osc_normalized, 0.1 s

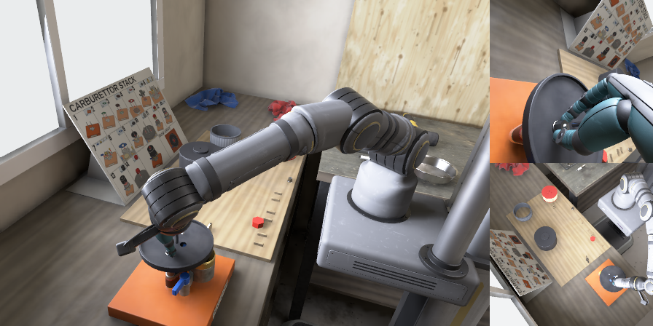R 442 344 967, -13 -12 -98, 68 -74 0, 4, tips 12 28 104, 14 50 106, 6 38 53. Base. Camera 209 779 1430, 21 -84 -49, -95 -29 9

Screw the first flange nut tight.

[0.000, 0.000, 0.000, 0.000, 0.000, 0.000, 0.78, -0.001, -0.012, 0.000, 0.000, 0.017, 0.001, 0.000, 0.000, 0.000, 0.000, 0.000, 0.000]
